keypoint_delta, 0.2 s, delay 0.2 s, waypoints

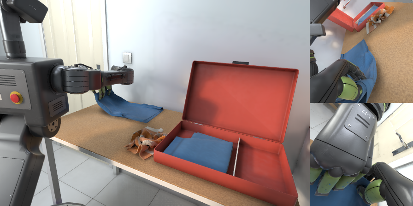R -342 400 1328, 5 99 10, -79 -2 61, 0, tips 17 46 121, 22 62 125, 4 59 124, -12 56 122, -27 58 109. L -387 399 1233, 11 99 2, -94 10 32, 0, tips 15 -47 121, 23 -59 125, 4 -58 125, -13 -55 122, -28 -55 109. Base. Camera 501, 1 33 95, 100 -4 0

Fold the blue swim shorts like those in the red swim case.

R510480489500500502500500502t501518491i499485495m500495498r500500500l500500500 L510480489500500502500500502t503483492i498516494m500507497r500501499l500499500 B500499500
